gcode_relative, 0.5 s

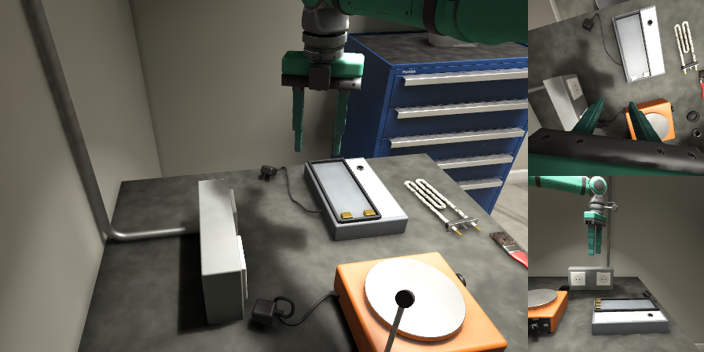R 594 -165 259, -2 2 -100, -92 40 2, 59. Camera 793 417 603, -14 -82 -56, -99 17 0

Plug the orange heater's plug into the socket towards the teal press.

G91 G1 X22.8 Y47.0 Z-36.1 A0.9 B-0.5 C21.0 S55.0
